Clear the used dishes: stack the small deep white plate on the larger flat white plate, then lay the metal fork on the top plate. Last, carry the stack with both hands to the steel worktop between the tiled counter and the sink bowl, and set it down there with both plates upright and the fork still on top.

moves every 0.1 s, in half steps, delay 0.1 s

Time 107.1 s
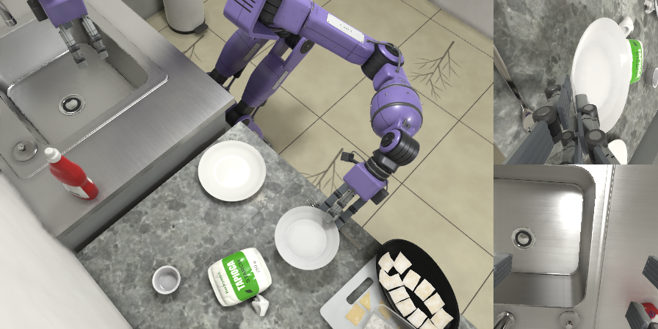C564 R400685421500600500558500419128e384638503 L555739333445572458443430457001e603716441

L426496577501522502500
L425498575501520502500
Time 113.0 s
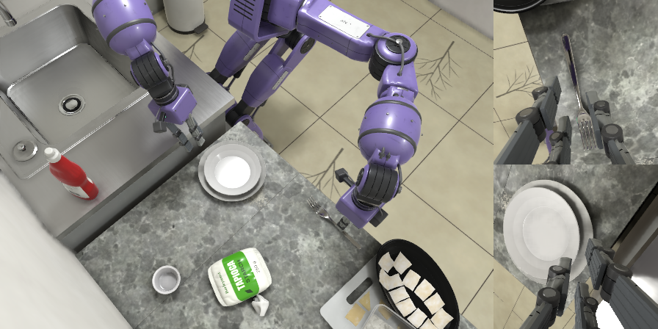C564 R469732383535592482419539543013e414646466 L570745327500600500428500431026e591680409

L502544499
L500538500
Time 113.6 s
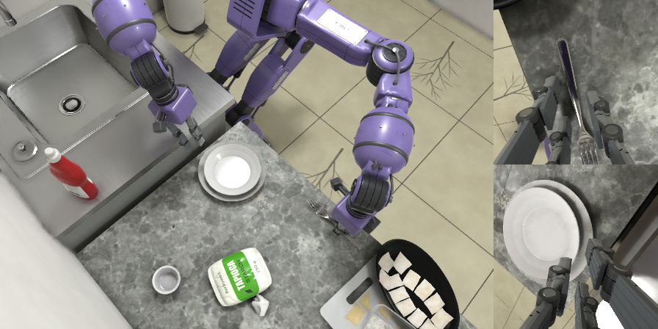C564 R469732383535592482418539543013e414646466 L570756327500600500428500431026e591684408

Le499494498
hold
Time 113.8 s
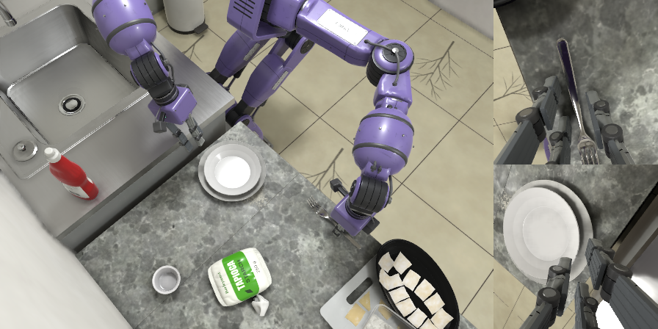C564 R469732383535592482418539543013e414646466 L570756327500600500428500431026e590683408

L500500500500500500474
hold
hold
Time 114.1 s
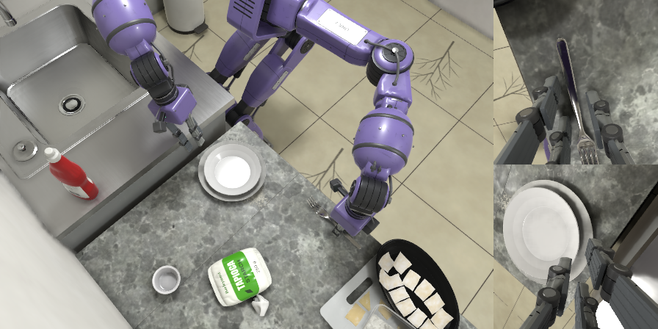C564 R469732383535592482418539543013e414646466 L570756327500600500428500431026e591683408

hold
hold
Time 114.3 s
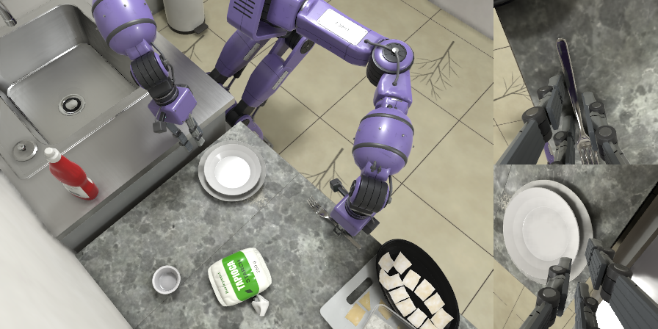C564 R469732383535592482418539543013e414646466 L570756327500600500428500431008e591683408

hold
hold
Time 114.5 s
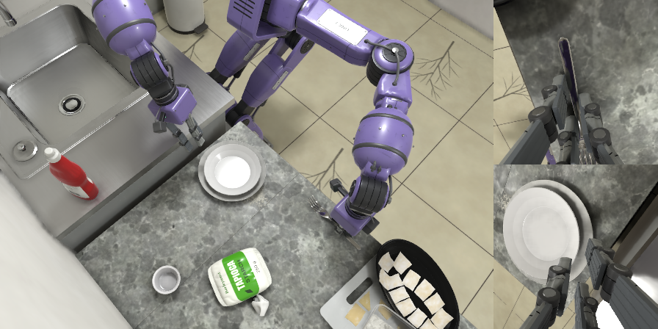C564 R469732383535592482418539543013e414646466 L570756327500600500428500431008e591683408

hold
L500478500500506500500
L498454501497512500500
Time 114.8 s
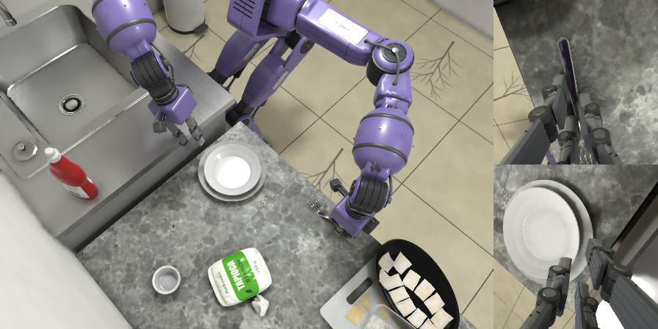C564 R469732383535592482418539543013e414646466 L570756327500600500428500431008e591683409

L485434507496520501500
L465424514496528501500
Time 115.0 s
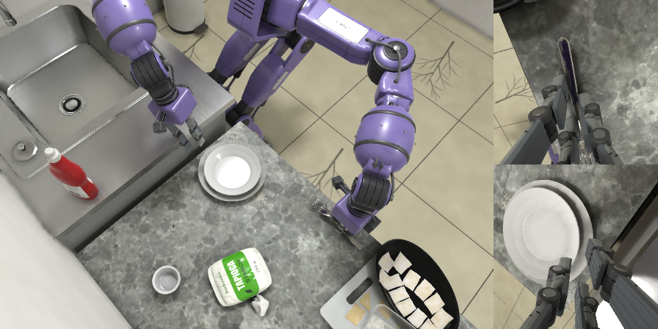C564 R469732383535592482418539543013e414646466 L570750327500600498424499435008e592681410

L435444522494534500500
L411474532493536501500
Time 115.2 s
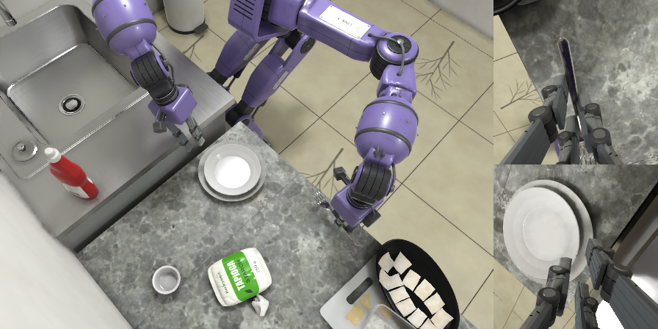C564 R469732383535592482418539543013e414646466 L565741329499600496417497445008e593679412

L399492537493538501500e503498503
L398496538493536501500e497494497
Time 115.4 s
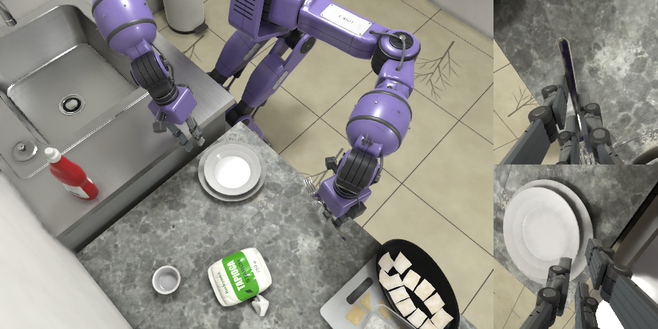C564 R469732383535592482418539543013e414646466 L554740333499600493410496457008e594679412

L396498539494536500500e493494492
L399498539494534500500
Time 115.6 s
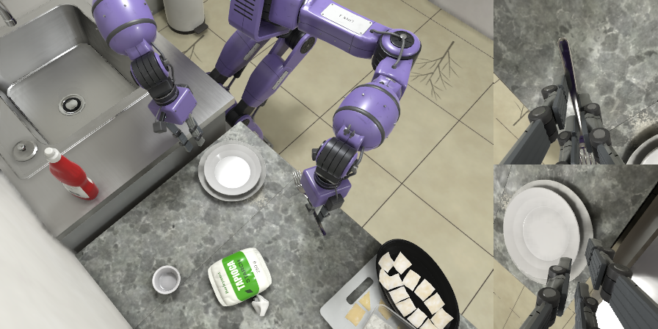C564 R469732383535592482418539543013e414646466 L543739337498599490405495470008e593678412

L398498538494532500500
L397498536494532500500
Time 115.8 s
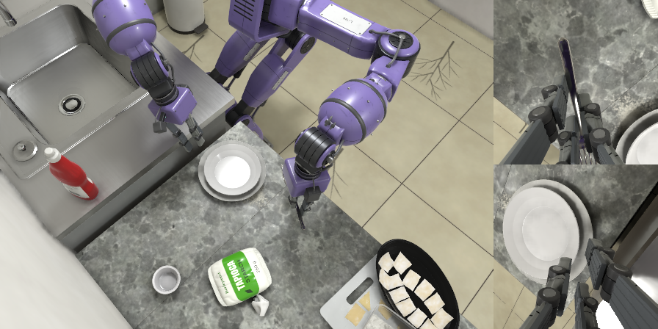C564 R469732383535592482418539543013e414646466 L532739341498599488402496483008e591678409

L398498538494530500500
L398496538494528500500e468482466
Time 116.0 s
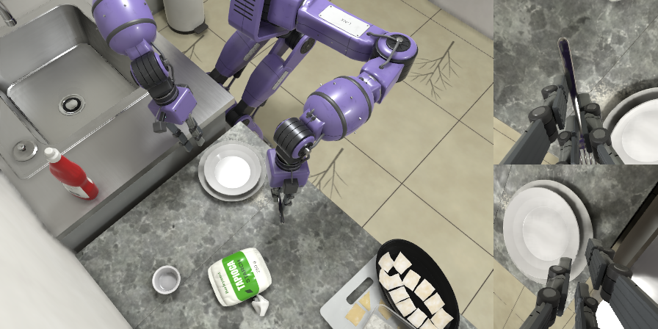C564 R469732383535592482418539543013e414646466 L521739346497599485400496495008e588677406

L399496539494528500500
L401500538495528497500
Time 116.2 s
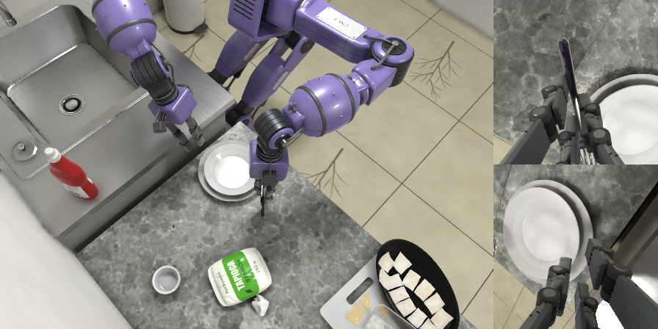C564 R469732383535592482418539543013e414646466 L509738350496598483400497505008e584675402

L411508535495526497500
L426516527496522498500
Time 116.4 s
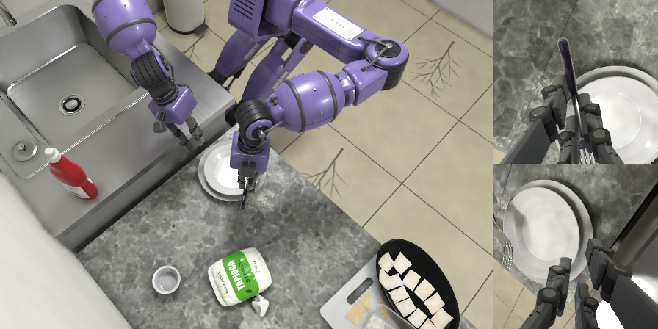C564 R469732383535592482418539543013e414646466 L499739354496598481401499516008e578673397

L456528517497516500500
L485532505497510500500
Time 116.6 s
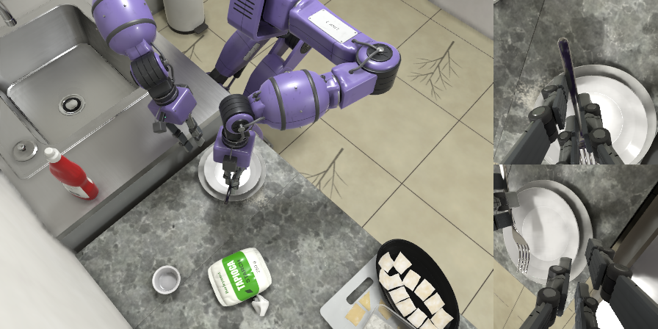C564 R469732383535592482418539543013e414646466 L491741357495598480403500524008e574672394

L501522502
L503506500
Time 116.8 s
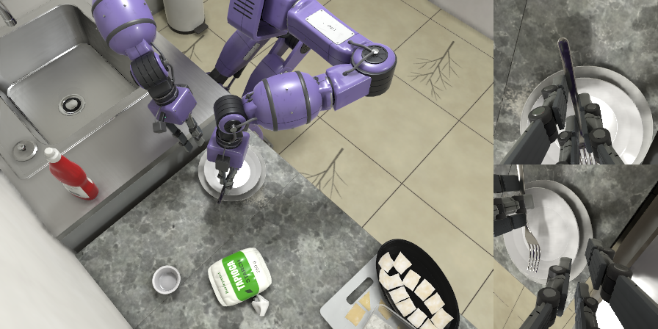C564 R469732383535592482418539543013e414646466 L491744357495598479404501526008e574672394

hold
hold
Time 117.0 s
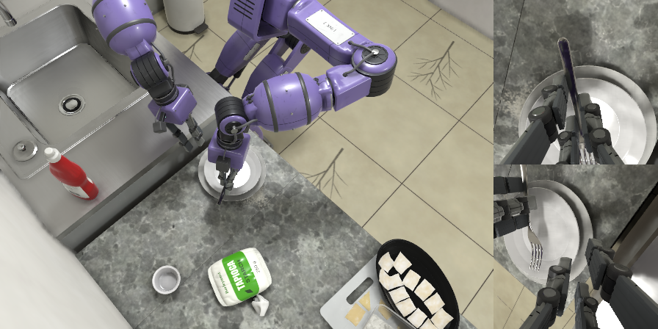C564 R469732383535592482418539543013e414646466 L491745357495598479404500526008e574672394

L500510500
L500522500
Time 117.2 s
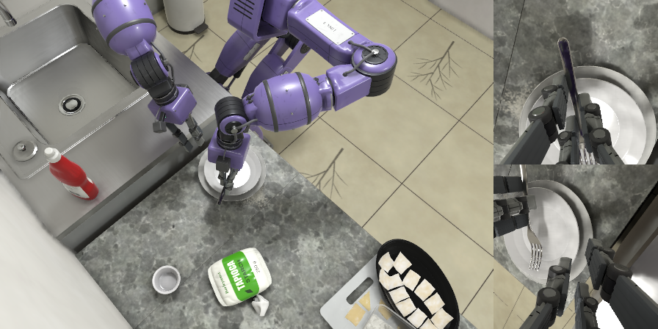C564 R469732383535592482418539543013e414646466 L491745357495598479403500526008e574672394

L502522499
L502516499
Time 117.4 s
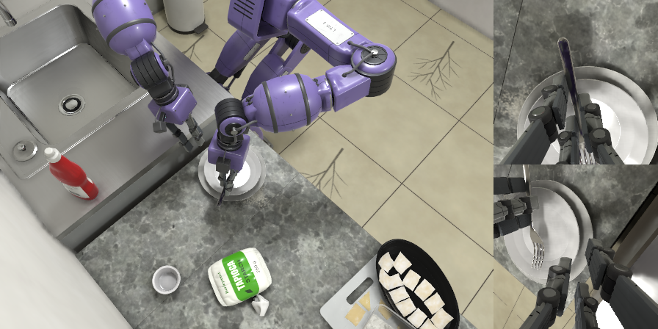C564 R469732383535592482418539543013e414646466 L491748357495598479404500526008e573672394

L500508500
hold
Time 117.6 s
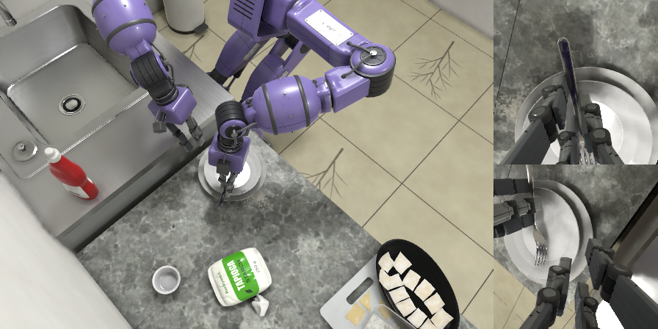C564 R469732383535592482418539543013e414646466 L491749357495598479403500526008e573672393

hold
L500500500500500500510
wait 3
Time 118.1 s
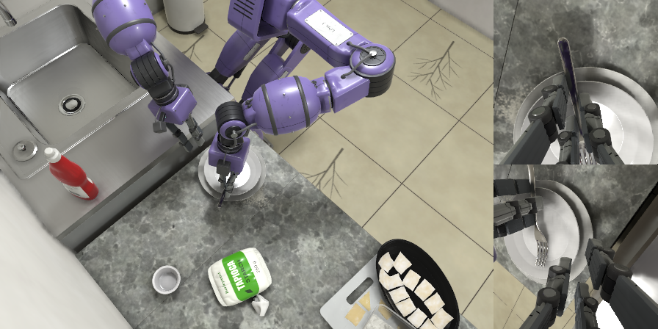C564 R469732383535592482418539543013e414646466 L491749357495598479403500526008e573672393

hold
hold
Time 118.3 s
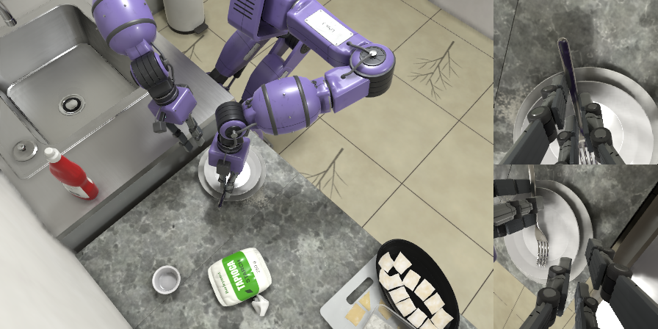C564 R469732383535592482418539543013e414646466 L491749357495598479403500526018e573672393

hold
hold
L501480504
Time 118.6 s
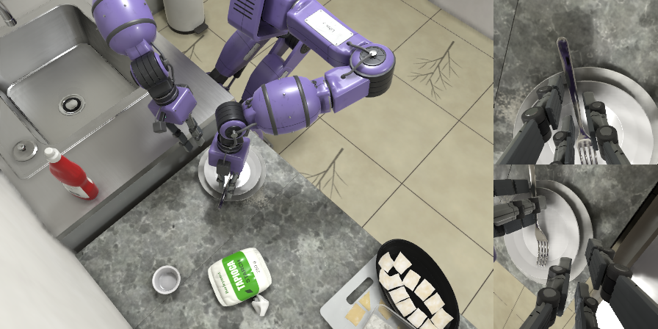C564 R469732383535592482418539543013e414646466 L491749357495598479403500526018e573672393

L507462508501502504494
L525458510509504516500e552518539
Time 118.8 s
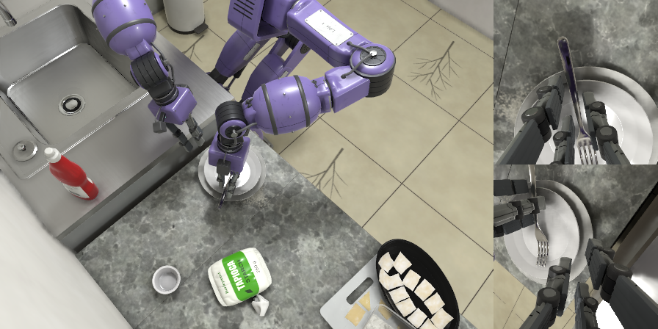C564 R469732383535592482418539543013e414646466 L491746357494598479404500526018e575673395

L549466511515504529500
R503500500 L566484506521506540500
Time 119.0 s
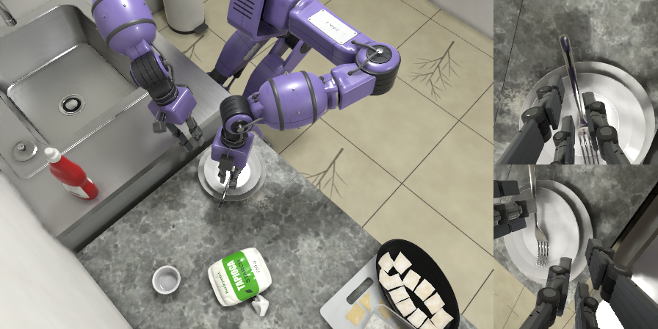C564 R469732383535592482419539543013e414646466 L495742359486598484404491528017e584676402

L572502504525508547500
L572510501527508550500
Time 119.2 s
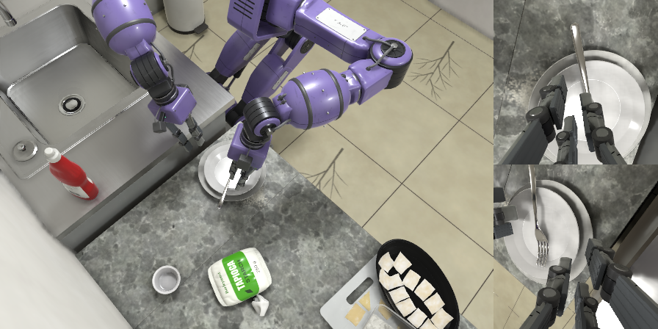C564 R469732383535592482419539543013e414646466 L502740359470595492408473529012e594685412

L574510500527508550500
L575508501526508549500
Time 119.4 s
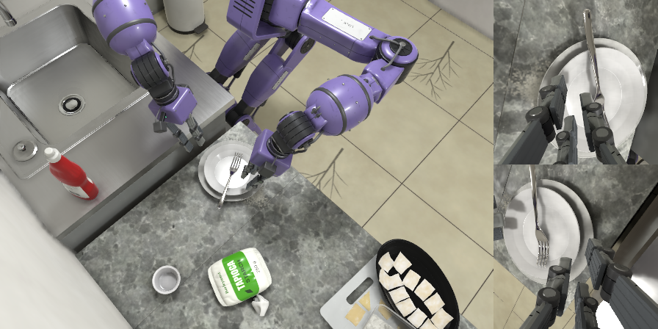C564 R469732383535592482418539543013e414646466 L510742359452588503416453527012e599694420

R498500501 L574510503526508549500
L564518503524508543500
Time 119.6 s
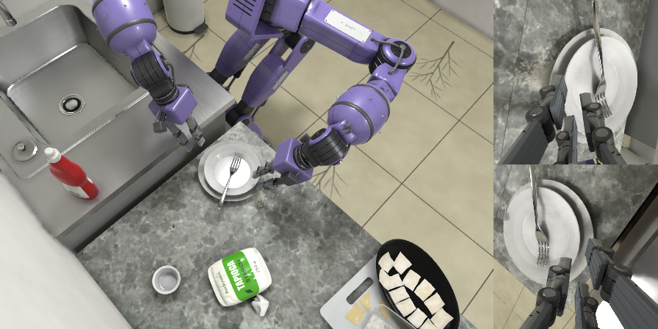C564 R469732383535592482418539543013e414646466 L519742360437576513427436524012e600703425

R499500498 L548530504522506534500
L521536503513504518500
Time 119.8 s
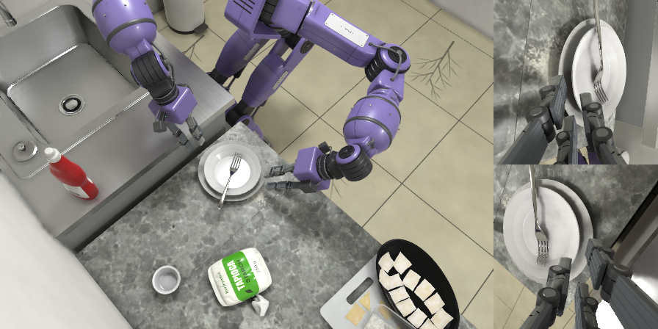C564 R469732383535592482418539543013e414646466 L525745360426564521440423520012e599710427

L500534503504502505500
L494518502
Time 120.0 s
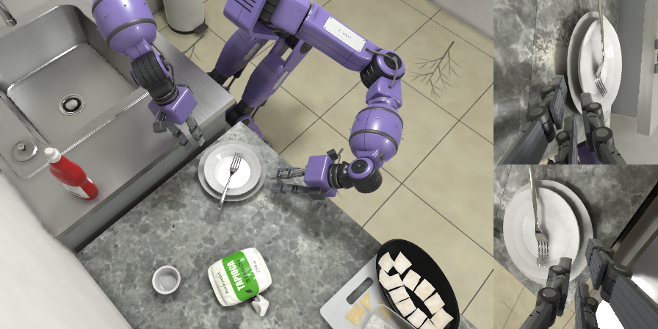C564 R469732383535592482418539543013e414646466 L527749360422558524444419517012e598713427

L498506501
hold
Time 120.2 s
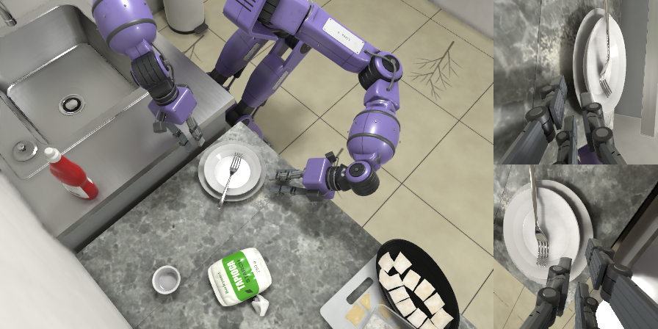C564 R469732383535592482418539543013e414646466 L526750361423558524444419517012e598713427

hold
L490506503
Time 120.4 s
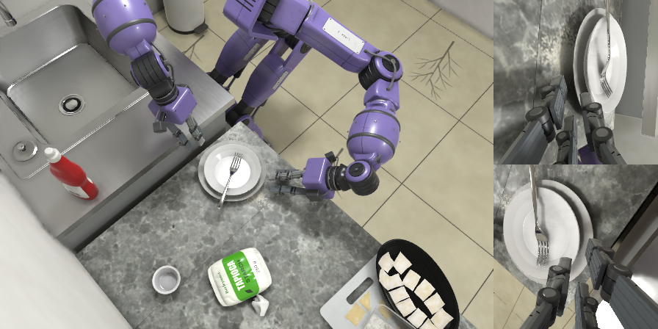C564 R469732383535592482418539543013e414646466 L527750361423559524444419517012e598713427

L480514507
L477516507
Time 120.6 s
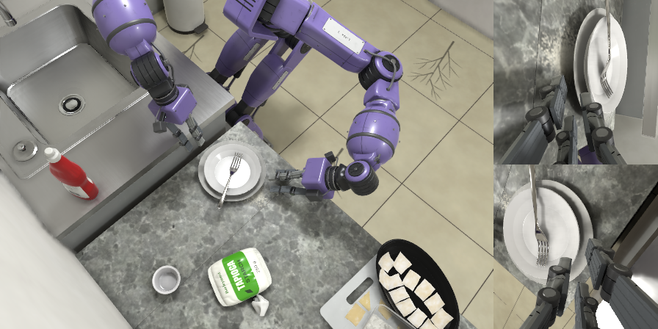C564 R469732383535592482418539543013e414646466 L525751361423559524444419517012e598714427

L478516505
L481512506
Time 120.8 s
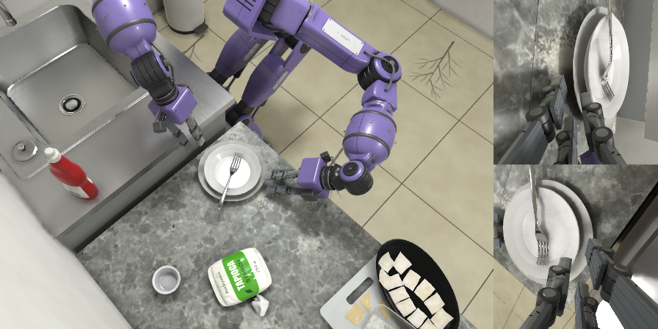C564 R469732383535592482418539543013e414646466 L522753362423559524444419517012e597715427

L484510506
L484510506
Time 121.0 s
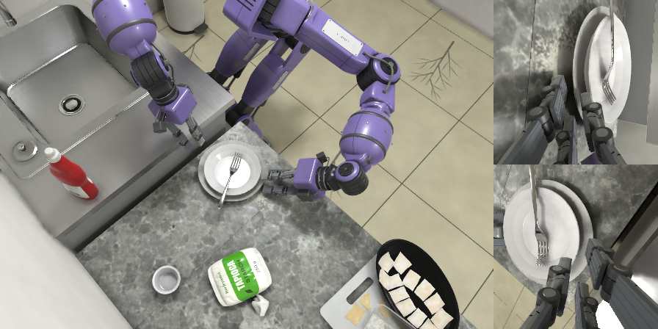C564 R469732383535592482418539543013e414646466 L520754362423559524444419517012e597716427

L485508505
hold
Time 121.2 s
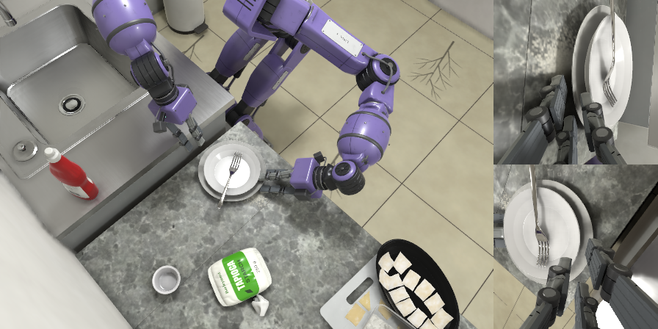C564 R469732383535592482418539543013e414646466 L519755363423559524444419517011e597716427

hold
L498502501500500500488
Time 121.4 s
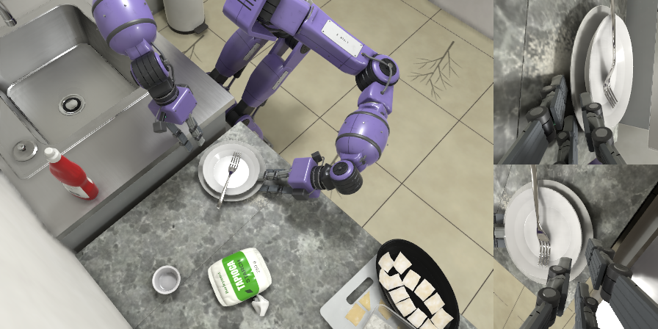C564 R469732383535592482418539543013e414646466 L518755363423559524444419518011e597716427

hold
hold
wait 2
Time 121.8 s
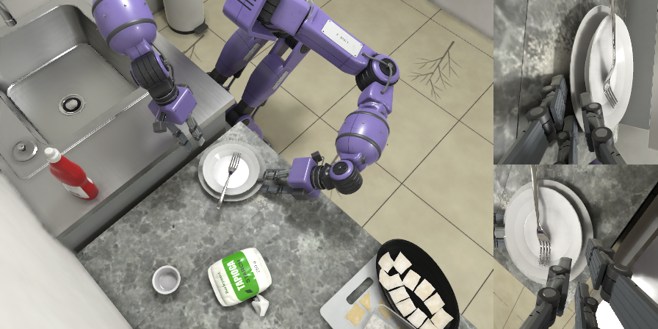C564 R469732383535592482418539543013e414646466 L518756363423559524444419517004e597716427

hold
hold
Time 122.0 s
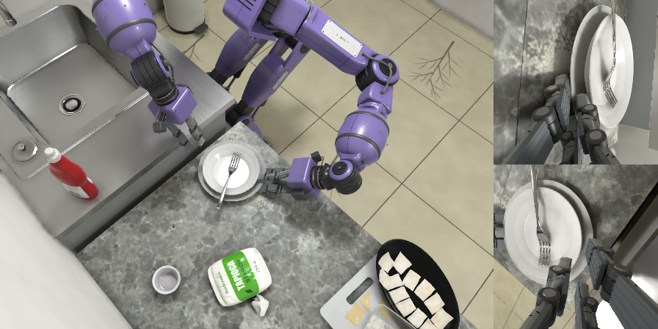C564 R469732383535592482418539543013e414646466 L518756363423559524444419517002e597716427

hold
R506512498 L508500493
R510524494 L515500490
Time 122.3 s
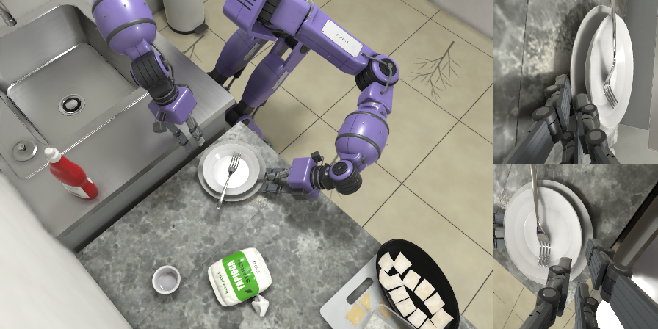C564 R469733383535592482418539543013e414647465 L518756363423559524444419517002e597716426

R518536490 L517500486
R518540487 L517500486
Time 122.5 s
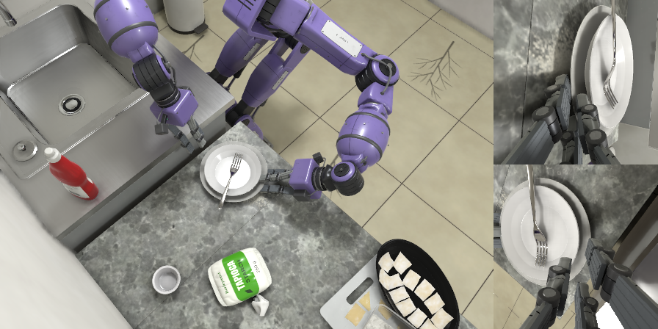C564 R470736382535592482418539543013e416649463 L520756362423559524444419517002e596716426

R519542489 L518500487
R516540488 L518500487
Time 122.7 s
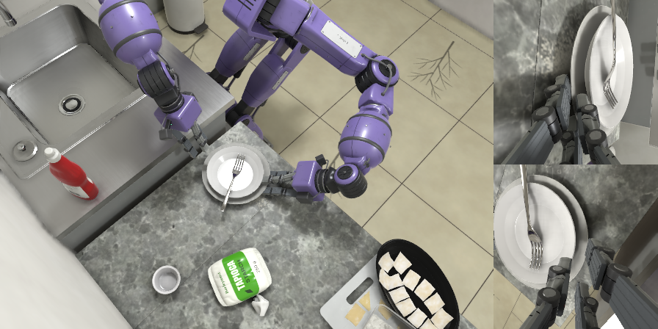C564 R473741380535592482418539543013e417652461 L522756360423559525444419517002e596716425

R516532491 L515500487
R510522494 L514500488
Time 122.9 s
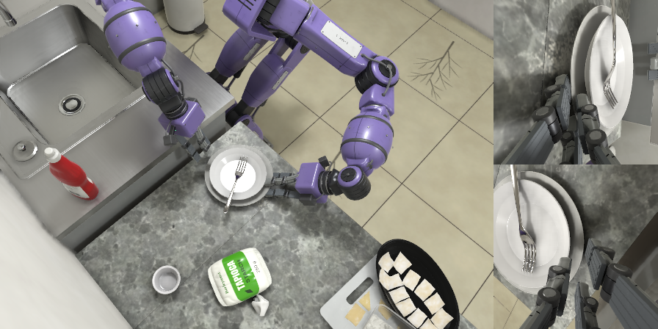C564 R475745379535592482418539543013e419655459 L524756359423559524444419517002e596716424

hold
R500502500
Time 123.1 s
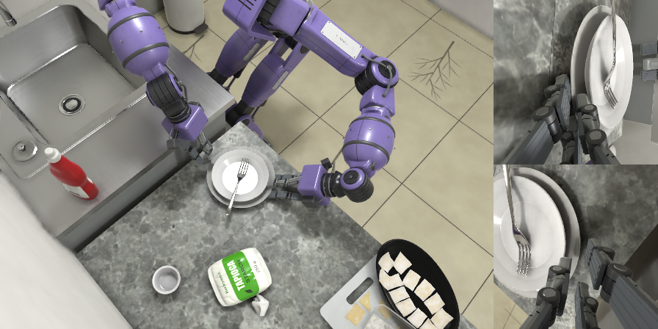C564 R475747379535592482418539543013e420656459 L525756358423559524444419517002e596716424

hold
hold
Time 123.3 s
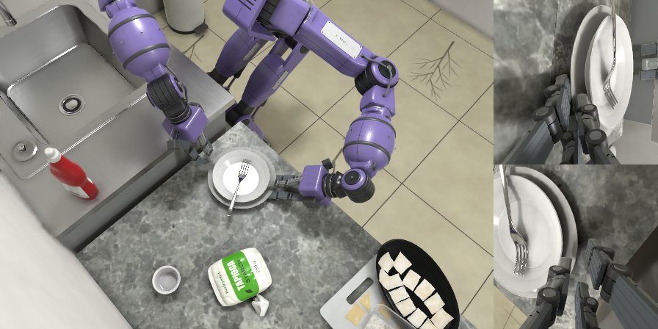C564 R475747379535592482418539543013e420656459 L525756358423559524444419517002e596716424

R506514498
R509528495 L500500500
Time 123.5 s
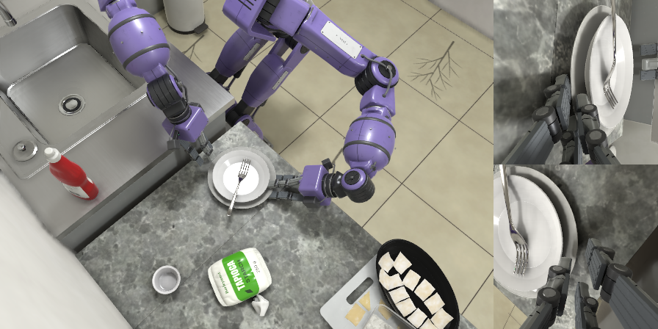C564 R476748378535592482418539543013e420657459 L525756358423559524444419517002e596716424

R513532494
R512526492
